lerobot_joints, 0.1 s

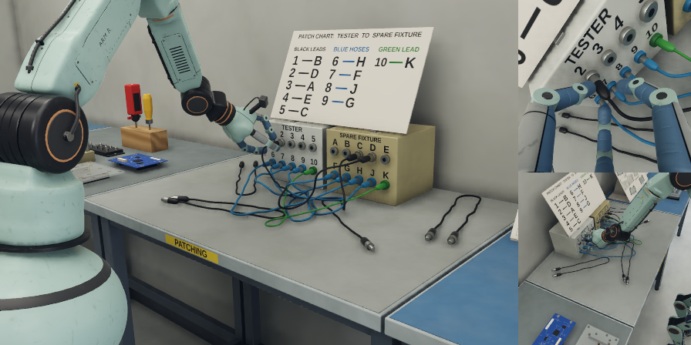R joints -22 33 106 -119 32 -57, 634 144 113, 80 -15 -58, -60 -20 -77, 33, tips 0 -21 147, 22 13 148, -23 13 148. Torso joints 272. Base. Camera -370 -846 415, 67 69 -26, 71 -70 -4
{"j1.pos": -21.7, "j2.pos": 33.0, "j3.pos": 105.8, "j4.pos": -119.2, "j5.pos": 32.1, "j6.pos": -56.9, "grip.pos": 23, "thumb_x.pos": 0.0, "thumb_y.pos": -21.3, "thumb_z.pos": 146.5, "index_x.pos": 22.0, "index_y.pos": 12.9, "index_z.pos": 147.7, "middle_x.pos": -22.6, "middle_y.pos": 12.8, "middle_z.pos": 147.6, "t1.pos": 272.1, "forward.pos": 0.0, "left.pos": 0.0, "turn_left.pos": 0.0}

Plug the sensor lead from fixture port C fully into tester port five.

{"j1.pos": -22.3, "j2.pos": 32.0, "j3.pos": 107.4, "j4.pos": -119.3, "j5.pos": 32.7, "j6.pos": -56.3, "grip.pos": 20, "thumb_x.pos": 0.0, "thumb_y.pos": -21.5, "thumb_z.pos": 146.5, "index_x.pos": 18.6, "index_y.pos": 11.1, "index_z.pos": 146.7, "middle_x.pos": -19.8, "middle_y.pos": 11.2, "middle_z.pos": 146.9, "t1.pos": 272.0, "forward.pos": -0.4, "left.pos": 0.0, "turn_left.pos": 0.0}
